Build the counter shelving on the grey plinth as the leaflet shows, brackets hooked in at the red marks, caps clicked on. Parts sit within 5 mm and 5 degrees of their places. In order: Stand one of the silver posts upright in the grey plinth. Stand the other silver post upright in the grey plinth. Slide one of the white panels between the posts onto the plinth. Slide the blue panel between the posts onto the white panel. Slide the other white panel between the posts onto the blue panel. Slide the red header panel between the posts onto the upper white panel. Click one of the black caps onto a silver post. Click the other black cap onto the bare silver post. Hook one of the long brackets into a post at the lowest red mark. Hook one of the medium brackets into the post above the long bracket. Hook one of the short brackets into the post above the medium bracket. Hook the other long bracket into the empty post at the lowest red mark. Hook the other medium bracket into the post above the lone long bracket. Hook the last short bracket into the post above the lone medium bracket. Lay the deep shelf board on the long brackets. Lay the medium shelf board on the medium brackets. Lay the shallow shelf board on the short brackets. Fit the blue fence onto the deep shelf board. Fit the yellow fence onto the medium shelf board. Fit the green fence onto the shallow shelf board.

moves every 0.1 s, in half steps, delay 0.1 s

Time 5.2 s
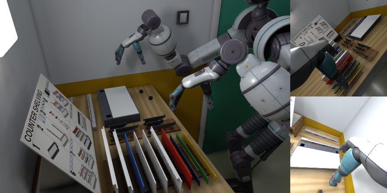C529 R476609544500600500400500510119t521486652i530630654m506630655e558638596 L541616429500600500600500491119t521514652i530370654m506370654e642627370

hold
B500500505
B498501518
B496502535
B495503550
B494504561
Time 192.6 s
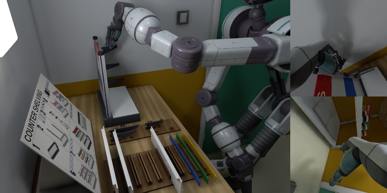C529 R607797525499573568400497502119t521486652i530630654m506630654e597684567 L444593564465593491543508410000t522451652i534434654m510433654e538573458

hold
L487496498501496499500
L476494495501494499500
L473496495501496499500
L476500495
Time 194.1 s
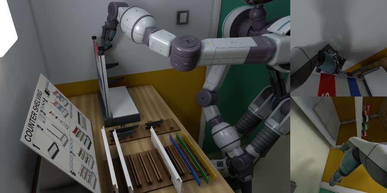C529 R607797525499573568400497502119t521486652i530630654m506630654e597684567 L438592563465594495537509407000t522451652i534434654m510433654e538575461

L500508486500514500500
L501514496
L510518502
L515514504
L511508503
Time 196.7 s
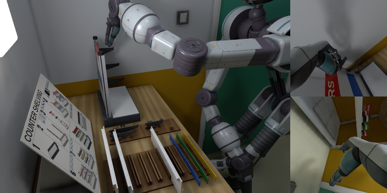C529 R607797525499573568400497502119t521486652i530630654m506630654e597684567 L448585548466594500527510404003t522452652i533428654m509428654e541574445

L533496399503506494500t500505502i500499501m500499501e528520414
L533506401503506494500e532524416
L534518400503504494500e535532419
L534532403503502494500e539534420
L531544409501502496500m500499500e544536421
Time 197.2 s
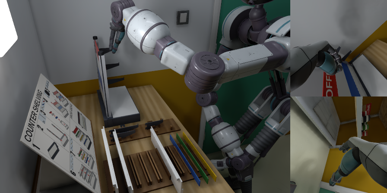C529 R607797525499573568400497502119t521486652i530630654m506630654e597684567 L457588522469595504523512403008t522456653i533427655m509428654e551582421

L530558416
L528568423500502497500
L525574428
L519578431
L517580431499500499500e546536453
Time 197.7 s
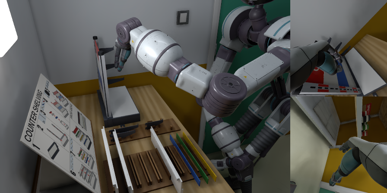C529 R607797525499573568400497502119t521486652i530630654m506630654e597685567 L465606501470595505522512403009t522457654i533427655m509427654e564595404

L512578432497498497500
L508578431
L502582431497498500500
L497580431497498500500
L493578432496498499500e533526476
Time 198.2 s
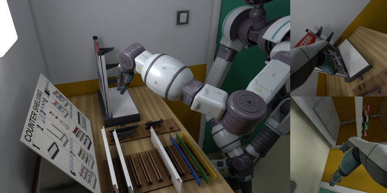C529 R607797525499573568400497502119t521486652i530630654m506630654e597684567 L467628482471596503524510403009t522457654i533427655m509427654e576604394

L491578431496496499500e529520478
L491578433496496499500e529520481
L491574436
L491568442496498501500
L494554453
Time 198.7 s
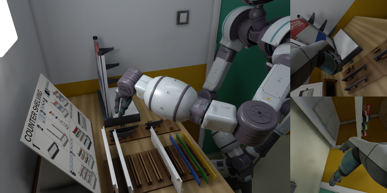C529 R607797525499573568400497502119t521486652i530630654m506630654e597685567 L465649463472596499526507404009t522457654i533427655m509427654e583611390

L496536467497498500500
L497518483
hold
hold
hold
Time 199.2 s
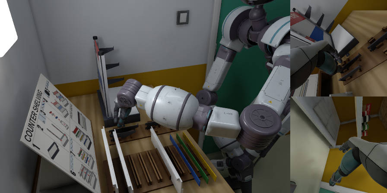C529 R607797525499573568400497502119t521486652i530630654m506630654e597685567 L464654459472596497527505404009t522457654i533427655m509427654e585612389

L500520503499500499500
L500540503497500497500
L499548501
L497540500e501510504
L500524500
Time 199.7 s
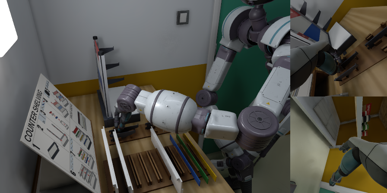C529 R607797525499573568400497502119t521486652i530630654m506630654e597685567 L464663459473596496527504404009t522457654i533427655m509427654e585615391

hold
hold
hold
Lt500497500i500502500m500502500
L500502500t500494500i500505500m500505500
L501502499t500494500i500506500
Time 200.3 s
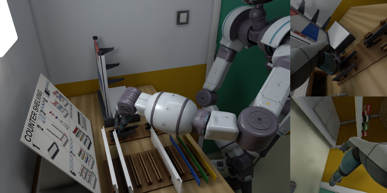C529 R607797525499573568400497502119t521486652i530630654m506630654e597685567 L464664459473596496527504404007t522455654i533428655m509428654e585615391

L500502497t500499500i500506500m500505500
Lt500498499i500501499m500501500
Lt501486495i499506497m500505497
Lt503474489i498511495m499509494
L500498500t504467485i497515493m498514492
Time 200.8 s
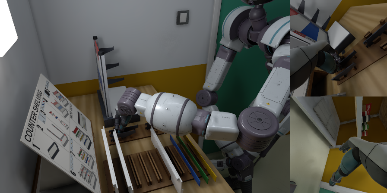C529 R607797525499573568400497502119t521486652i530630654m506630654e597685567 L464664459473596496527504404000t521451653i534433654m509432654e585615391

L501480501
L501458501t504470487
L501432501
L501420507
L512432536500494500500e492470494
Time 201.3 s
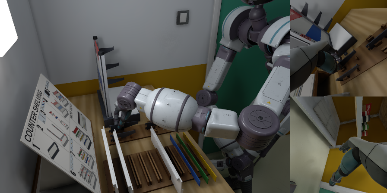C529 R607797525499573569400497502119t521486652i530630654m506630654e597685567 L464653459473596496527504404000t521450653i534433654m507432654e584611390

L523456567500490500500e493482498
L528476587503488500500e491496506
L525484595504486501500e487502513
L525488595504486501500e483504517
L521490591504486501500
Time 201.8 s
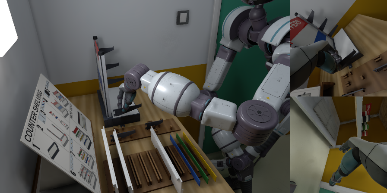C529 R607797525499573569400497502119t521486652i530630654m506630654e597684567 L470644479473596495537506407000t521450653i534433654m507432654e581609392

L506492572504490501500
L488494551504494501500
L471500522504496501500
L466504499
L479504493
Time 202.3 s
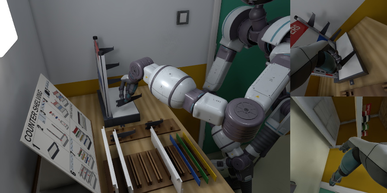C529 R607797525499573568400497502119t521486652i530630654m506630654e597685567 L468643493472596496544509411000t521450653i534433654m507432654e575611398

hold
Li496516494
hold
L497498500
L489498497499498499500
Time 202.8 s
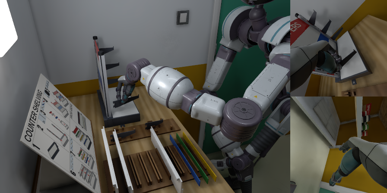C529 R607797525499573568400497502119t521486652i530630654m506630654e597685567 L466643493472596496544509411000t521450653i535434654m507432654e575611398

L480496494500496497500
L479496495
L483498497
L489500500
L494498503
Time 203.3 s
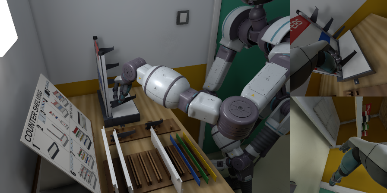C529 R607797525499573568400497502119t521486652i530630654m506630654e597685567 L462643492473596496546509411000t521450653i535434654m507432654e572610401

L497498506
L497498508t504469486i495516492
L497500508
L497500506499502501500
L497498497499510501500
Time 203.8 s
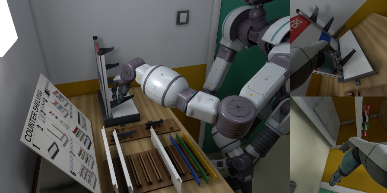C529 R607797525499573568400497502119t521486652i530630654m506630654e597685567 L461643493473596495546509411000t522450653i534433654m507434653e571610402

L499498487500520500500e500492497
L499498479500526500500
L499500479500526500500
L500508486
L500514494500504500500
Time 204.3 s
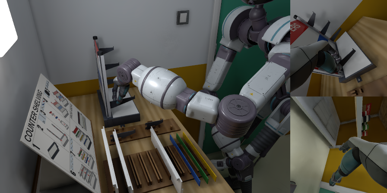C529 R607797525499573568400497502119t521486652i530630654m506630654e597684567 L461643489472596500529508405000t521450653i534433654m507433654e571610401

L504518499
L507516502
hold
L503506500
hold
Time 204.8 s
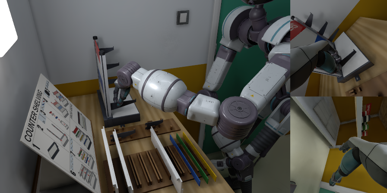C529 R607797525499573568400497502119t521486652i530630654m506630654e597684567 L461646489472596500528508404000t521450653i534433654m507433653e572611401

hold
L503504500t502484495i498509497m500507497
L503500500t500499500i500501500m500501500
Lt500501500i500499500m500499500
L501496501
L506482503t500500499i500499499m500499499
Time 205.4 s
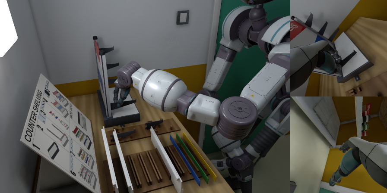C529 R607797525499573568400497502119t521486652i530630654m506630654e597684567 L462645489472596500528508404001t520453653i534432654m507431654e572611401

L511466503i500499500
L514460503t501504500i500495500m500495500
L511466503t501506500i500495500m501495501
L504480501t501505500i500496500
L500492500t500502500
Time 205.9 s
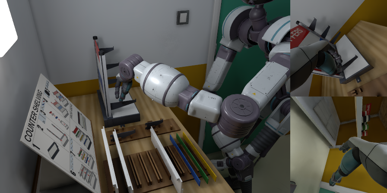C529 R607797525499573568400497502119t521486652i530630654m506630654e597684567 L464637490472596500528508404011t521458653i534426654m508426654e572608399

L500500500m501499500
Le500494497
hold
hold
L507492485t500499500i500501500m500501500
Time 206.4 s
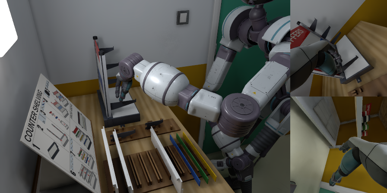C529 R607797525499573568400497502119t521486652i530630654m506630654e597684567 L464637490472596500528508404012t521458653i534426654m509426654e572607399

L515480463t501497500
L524470441500502500500t501487496i499505498m500505498
L528474425t500499500i499500500m500501500
L517506420499502501500t501491497i499504499m500504498e545496457
L501542421500500503500t502485495i499508498m499507497e543510467
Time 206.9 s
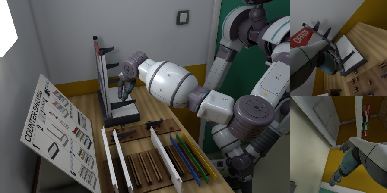C529 R607797525499573568400497502119t521486652i530630654m506630654e597684567 L470633474471596500527508404002t522451651i533429654m509429653e581605390

L490562423500500503500t500504501i501497501m500498501e539522477
L488566425500502506500t499511504i501496502e534524481
L491568431
L492560438500502503500
L494544453500500503500t500502500
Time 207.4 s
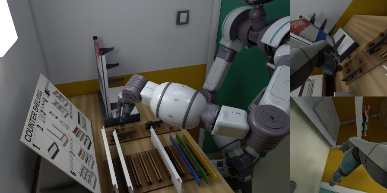C529 R607797525499573568400497502119t521486652i530630654m506630654e597685567 L468650454468595501525509404008t522456653i534427655m509427654e590612385

L496532467
L497516483499500501500
hold
hold
hold
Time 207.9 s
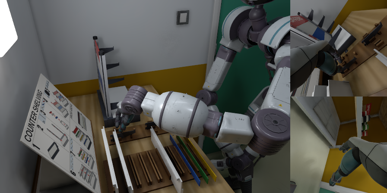C529 R607797525499573568400497502119t521486652i530630654m506630654e597685567 L467654450467594500525509404009t522457653i534427655m509427654e592613384

L500520500497500500500
L500540500496500499500
L501548501
L500540500
L500524500
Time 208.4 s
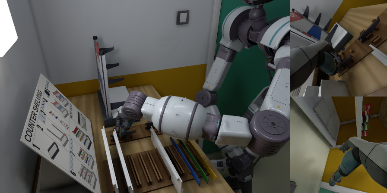C529 R607797525499573568400497502119t521486652i530630654m506630654e597685567 L467663450468595499525507404009t522457653i534427655m509427654e592617386

hold
hold
hold
L500502500t500498500i500503500m500501501
Lt500495500i500506500m500504501
L500502500i500506500m500505500e499494499
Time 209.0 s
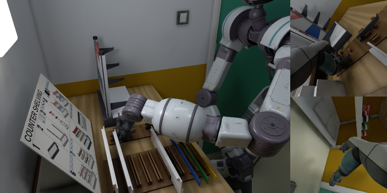C529 R607797525499573568400497502119t521486652i530630654m506630654e597685567 L467664450468595499525507404007t522456653i534429655m509427655e592617386

L500502500t500495500i500506499m500506499
Lt500499499i500502499m500501499
L500500500t501488495i498506497m499505497
L500500500t503476490i497511495m499510495
L500496500t504469486i496515493m499513493
